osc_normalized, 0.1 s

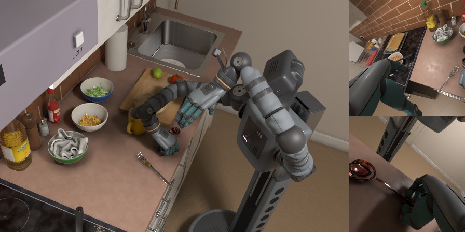R 368 -195 -5, 0 0 -100, -71 71 0, 8, tips 17 30 106, 18 64 107, 6 44 74, -10 40 66, -22 39 60. L 382 -19 366, 0 0 -100, -100 0 0, 96, tips 15 12 123, 21 -106 124, 4 -106 125, -13 -107 122, -28 -104 102. Camera 868 664 1116, -38 -63 -68, -90 41 12

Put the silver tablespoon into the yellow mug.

[0.000, 0.000, 0.000, 0.000, 0.000, 0.000, 0.88, 0.003, 0.008, 0.000, -0.001, -0.009, 0.002, 0.000, 0.000, 0.000, 0.000, 0.000, 0.000, 0.000, 0.000, 0.000, 0.001, -0.002, 0.000, 0.000, 0.000, 0.000, -1.00, 0.000, 0.000, 0.000, 0.000, 0.000, 0.000, 0.000, 0.000, 0.000, 0.000, 0.000, 0.000, 0.000, 0.000, 0.000]
